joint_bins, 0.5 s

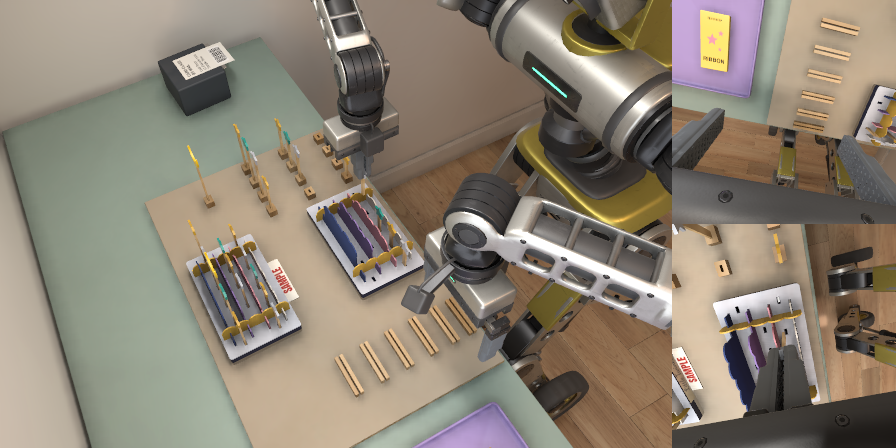R joints 115 40 -111 122 -76 77 -13, 353 -131 137, 0 0 -100, -100 0 0, 3. L joints 118 50 -102 109 -70 93 -124, 404 207 221, 0 0 -100, -2 -100 0, 110. Torso joints 379. Base. Camera 684 481 920, -24 -55 -80, -88 47 -6

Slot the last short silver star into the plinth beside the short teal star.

113 117 121 126 111 116 138 0 128 128 128 128 128 128 128 255 128 128 128 128
